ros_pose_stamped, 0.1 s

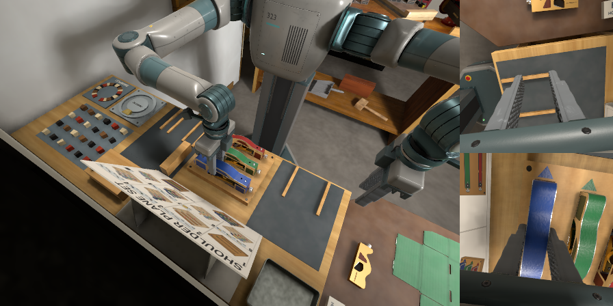R 575 4 71, 4 0 -100, -100 2 -4, 32. L 493 407 169, 0 0 -100, 100 -2 0, 40. Base. Camera 870 211 649, -51 -28 -81, -51 86 3
right_pose: {position: {x: 0.5755, y: 0.0038, z: 0.0708}, orientation: {x: -0.700, y: 0.713, z: -0.014, w: 0.016}}
right_gripper: {position: 0.0319}
left_pose: {position: {x: 0.4926, y: 0.4073, z: 0.1688}, orientation: {x: 0.713, y: 0.701, z: -0.002, w: 0.001}}
left_gripper: {position: 0.0398}
base: {forward: 0.0000, left: 0.0000, turn_left: 0.000}

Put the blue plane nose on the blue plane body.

right_pose: {position: {x: 0.5730, y: 0.0042, z: 0.0715}, orientation: {x: -0.695, y: 0.718, z: -0.019, w: 0.020}}
right_gripper: {position: 0.0008}
left_pose: {position: {x: 0.4921, y: 0.4071, z: 0.1691}, orientation: {x: 0.713, y: 0.701, z: -0.001, w: 0.000}}
base: {forward: 0.0001, left: -0.0001, turn_left: 0.000}
